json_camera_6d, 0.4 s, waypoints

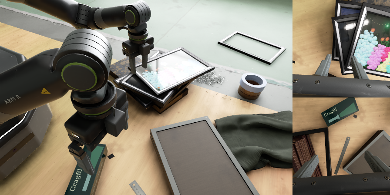R -82 99 405, 0 71 70, 48 -62 62, 110. L -29 -118 757, -1 71 70, 74 -46 48, 46. Camera 647, 0 -71 -70
{"right": {"position": [-0.082, 0.099, 0.405], "rotation": [-0.879, -0.334, 0.340, 0.477, -0.619, 0.624], "gripper": 0.110}, "left": {"position": [-0.029, -0.118, 0.757], "rotation": [-0.667, -0.525, 0.529, 0.745, -0.464, 0.479], "gripper": 0.046}}

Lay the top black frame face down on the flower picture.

{"right": {"position": [-0.082, 0.099, 0.405], "rotation": [-0.879, -0.334, 0.341, 0.477, -0.620, 0.623], "gripper": 0.110}, "left": {"position": [0.017, -0.078, 0.797], "rotation": [-0.565, -0.577, 0.589, 0.825, -0.401, 0.399], "gripper": 0.046}}
